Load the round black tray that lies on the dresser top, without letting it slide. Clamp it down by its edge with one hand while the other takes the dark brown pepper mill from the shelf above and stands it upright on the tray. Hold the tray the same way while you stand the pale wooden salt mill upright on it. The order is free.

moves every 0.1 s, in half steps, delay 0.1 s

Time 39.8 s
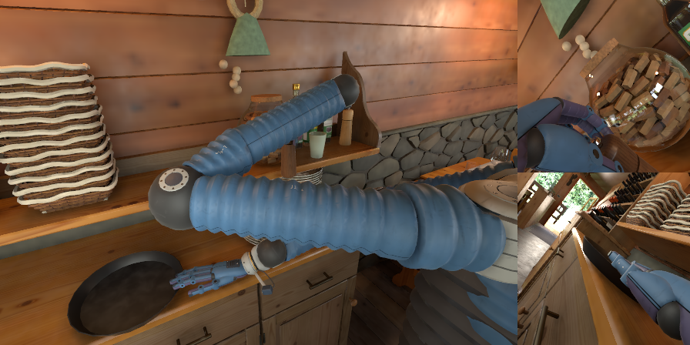C523 R461666382454587486412453494031t562620584i527661611m504673617r482663612e613626453 L522560451468590529567544440050t515491645i523426642m506426642r489431637e467558348

L410522444499474501500i499508498m500505499e494518396
L411524446499474501500e495524398
Rr498492509 L411526446499474501500e501520401
L410532447497474503500e504522404
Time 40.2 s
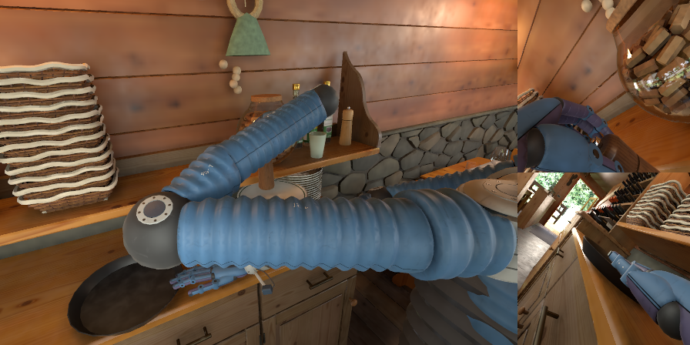C523 R461666382454588486412453494031t562620584i527661611m504673617r482662612e613626454 L502566439463590522577543453050t515491645i523426642m506426642r489431637e466560328

L410532447497474503500e506516404
L411532449499476501500
L411534451500476503500
L410538453500478503500
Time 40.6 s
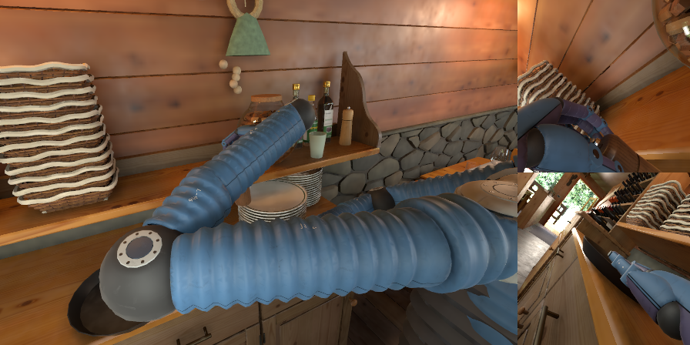C523 R461666382454587486412452494031t562620584i527661611m504673617r482663612e613626454 L483574428459590514584543466050t515491645i523426642m506426642r489431637e467564310

L410540453500478500500
L411540451500478500500
Rr499492509 L411540454501480501500t500491501
L412542456500480503500
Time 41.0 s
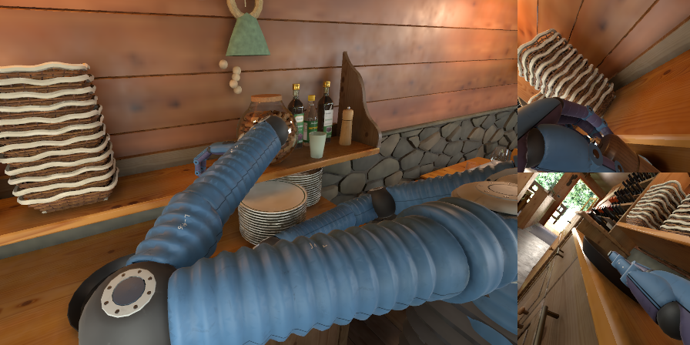C523 R461666382454587486412452494031t562620584i527661611m504673617r482663612e613626454 L463583418457590507588543480050t515491645i523426642m506426642r489431637e470566295

Rr499492508 L412544456499480501500
Rr499491509 L412546456500480500500
L414548454501480501500
L415548453501480501500
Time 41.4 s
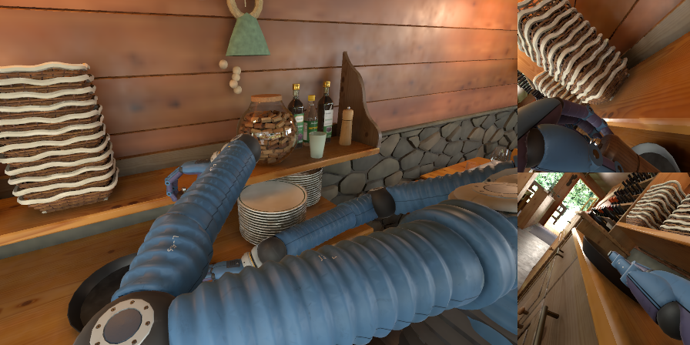C523 R461666382454587486412452494031t562620584i527661611m504673617r482663612e613626454 L443594408456590500590543493050t515491645i523426642m506426642r489431637e473566285

L418550453500480500500
L421550453499480501500
L425552455499480501500
Rr498492508 L436548458500482500500
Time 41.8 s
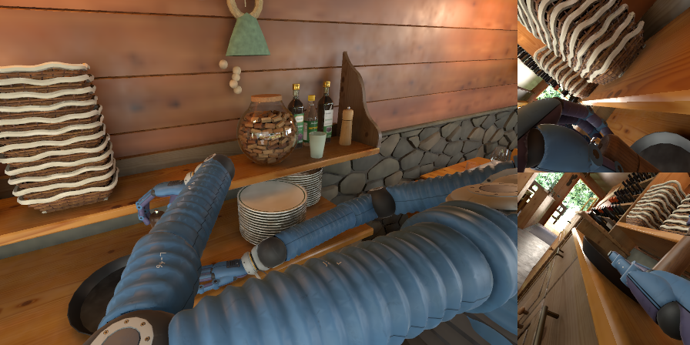C523 R461666382454587486412452494031t562620584i527661611m504673617r482663612e614626454 L425606398457590494590544506050t515491645i523426642m506426642r489431637e475566279

L448544461500484500500
L462534467499488501500
L473528474499490501500
L485516484500494500500
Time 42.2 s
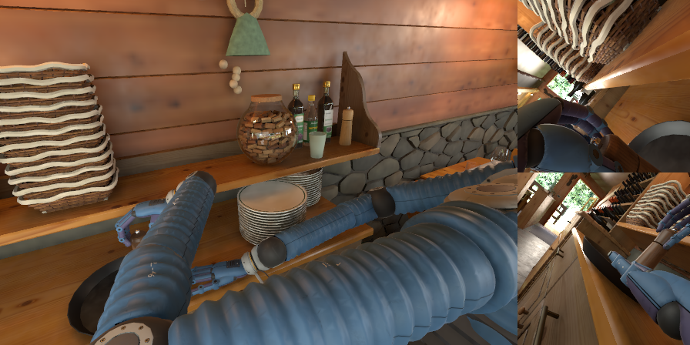C523 R461666382454587486412452494031t562620584i527661611m504673617r482663612e614626454 L415615390458590489589543515050t515491645i523426642m506426642r489431637e476567278

Rr499492508 L496504493
hold
hold
hold
hold
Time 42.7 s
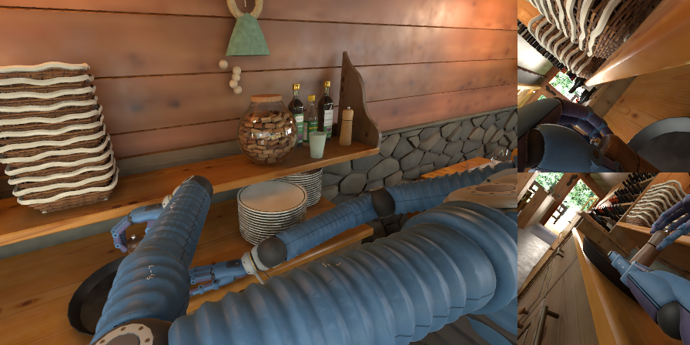C523 R461666382454587486412453494031t562620584i527661611m504673617r482663612e613626454 L413617389458590488589543517050t515491645i523426642m506426642r489431637e476567277

L503492500
hold
hold
hold
L503498500500500503500
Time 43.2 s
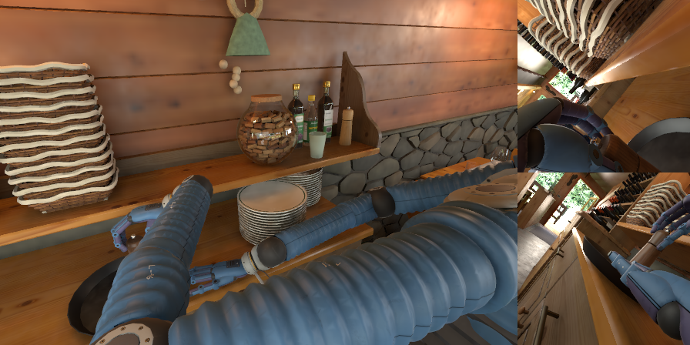C523 R461666382454588486412453494031t562620584i527661611m504673617r482663612e613626454 L413617389458590488589543517050t515491645i523426642m506426642r489431637e476567277

L503502500
Rr498492509 L503508500
L503508500
hold
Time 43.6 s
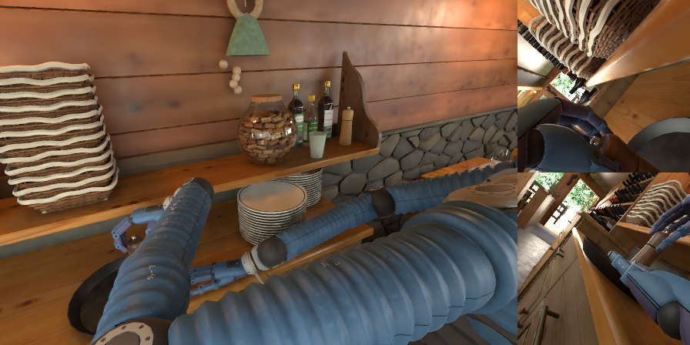C523 R461666382454588486412453494031t562620584i527661611m504673617r482663612e613626454 L413618389457590488588544517050t515491645i523426642m506426642r489431637e476567278

L501506499t501494500i499506499m500504499
Lt500498500i500502500m500501500
Lt500501500i500501500m500501500
L501500499i500499500m500499500r500499500
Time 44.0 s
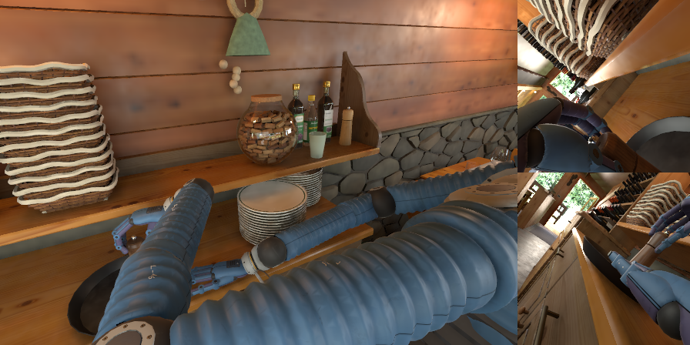C523 R461666382454588486412453494031t562620584i527661611m504673617r481663612e613626454 L413619389457590488588544517051t515491645i524425643m506425643r489431637e476567278

Lt500501500r500498500
Rr499492508 Lt500501500i500499500m500499500
Lt500503500i500497500m500497500r500496500
Lt500508499i500493500m500493500r500492500
Rr499492509 Lt500508498r500489500
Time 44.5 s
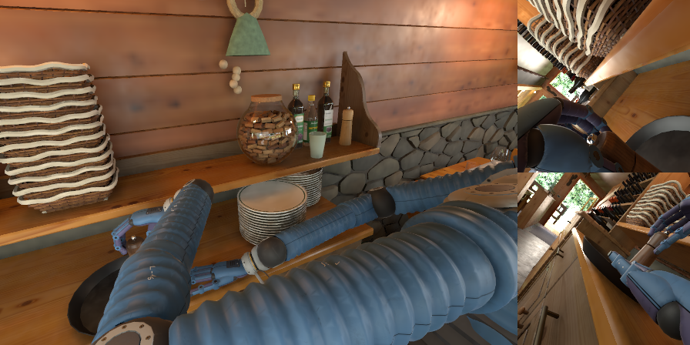C523 R461666382454587486412452494031t562620584i527661611m504673617r482663612e614626454 L413620389457590488588544517057t515494645i524422643m506422643r489428637e476567278

Lt500505498m500496499r500490500
L503492500t500502499i499498500m500498500r500493500
Rr499492508 L503478500500504500500t500504499i499495500m500495500r500493500
Rr499493507 L504460502500508500500t500505499i500495500m500494500r500494500
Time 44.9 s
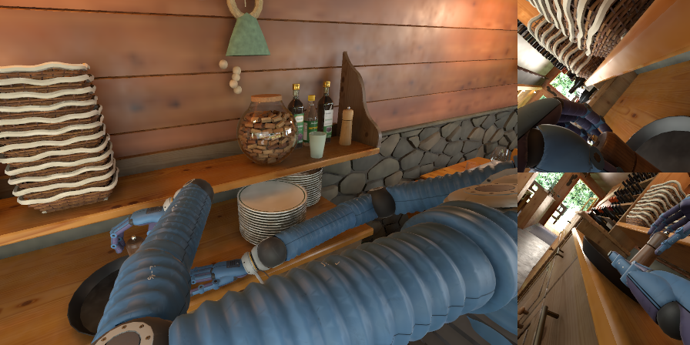C523 R461666382454587486412452494031t562620584i527661611m504673617r482663612e614626454 L413619389457590488588544517070t515501643i523416643m506417642r489416637e476567278

Rr499492507 L518442508500512500500r500495500
Rr499491508 L536432518497514500500
L558426530497516500500
Rr499490510 L575424540497516500500
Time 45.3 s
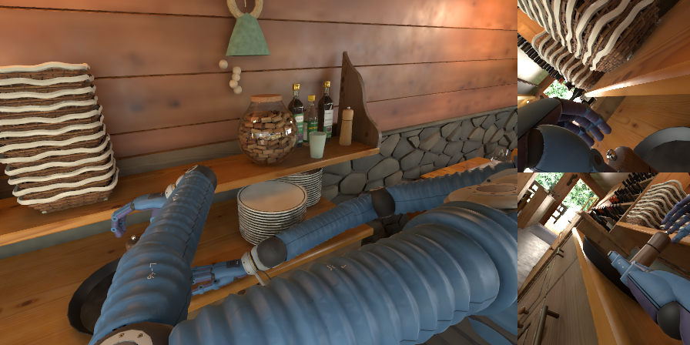C523 R461666382454588486412453494031t562620584i527661611m504673617r482662612e613626454 L417608392457590491589544508079t514506642i523412643m506411642r489410637e477565276

L585426541497516500500
L588432541497516500500
L586432543499518499500
Rr498490511 L588432544499518499500
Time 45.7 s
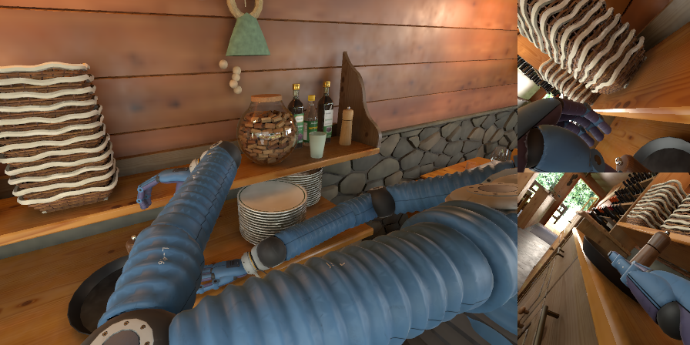C523 R461666382454588486412453494031t562620584i527661611m504673617r482662612e613626454 L434593401455589495589544496079t514506642i523412643m506411642r489410637e476566279

L588434544500520500500
Rr499491510e488494490 L586434546500520500500e487496533
Rr499492509 L585432547501522499500
L590428550501524499500
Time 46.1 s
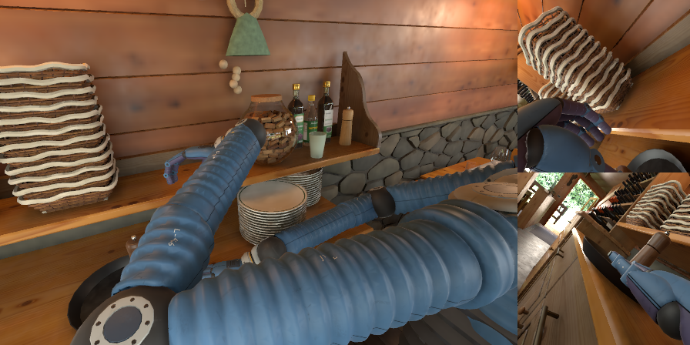C523 R461666382454587486412453494031t562620584i527661611m504673617r482663612e613626454 L451581410455589501588544484079t514506642i523412643m506411642r489410637e473566286

L589430549501524499500
Rr499492508 L586436548501524499500
Rr498493507 L586438548501526499500
L589442549501526499500e490488553
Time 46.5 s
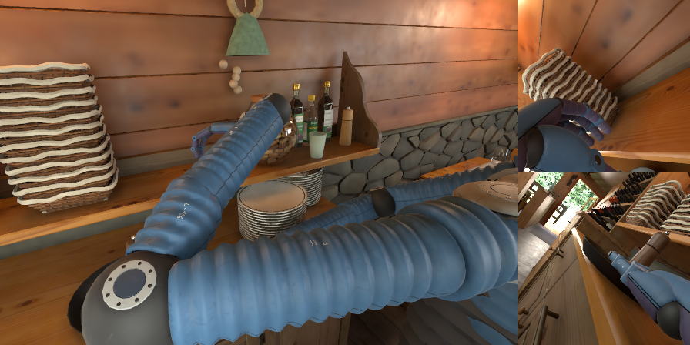C523 R461666382454587486412452494031t562620584i527661611m504673617r482663612e613626454 L469567422457590510584544469079t514506642i523412643m506411642r489410637e469564298

Rr498491509 L590444550503526500500e491484558
L591448552503526500500e492484562
Rr499491509 L594454552503526500500e493488566
L594458552503526500500e496488569
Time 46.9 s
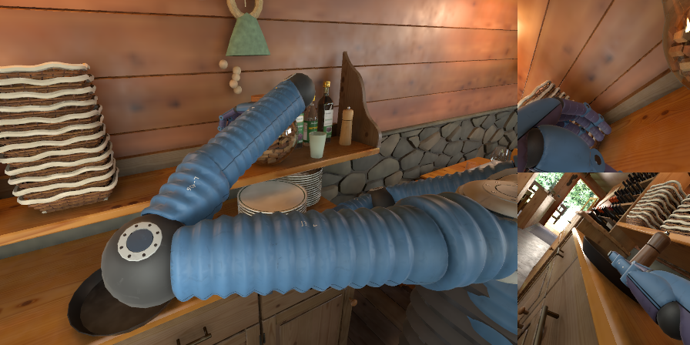C523 R461666382454587486412453494031t562620584i527661611m504673617r482663612e613626454 L488556433459589519577544454079t514506642i523412643m506411642r489410637e467561313

L597464552503524500500e496486569
L599466553501524501500
L599470553501524501500
L598474556501524501500
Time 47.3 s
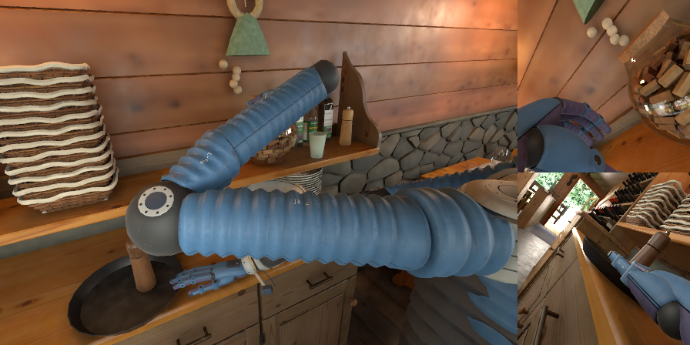C523 R461666382454587486412453494031t562620584i527661611m504673617r482663612e613626454 L508549445463589527567546442079t514506642i523412643m506411642r489410637e466557331

L598478556501524501500e507488578
L600480557501524501500e511486580
L598480559503524500500e517490583
L597480560503524500500e517494580
